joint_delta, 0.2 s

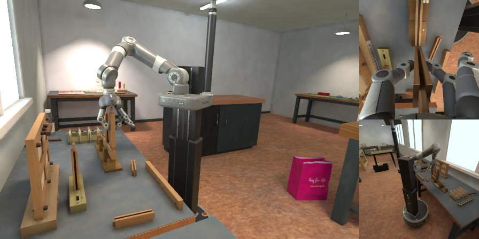R joints 80 59 73 121 -85 70 -138, 470 -157 262, -1 8 -100, -85 53 5, 17, tips 0 -21 175, 30 103 173, 0 18 178, -30 106 172. Torso joints 974. Base. Camera 1246 694 567, -85 -48 -22, -50 87 5

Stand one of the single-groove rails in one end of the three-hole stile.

R498508497500491501505486t500519491i500505496m500469485r500502499 T499 B500500500
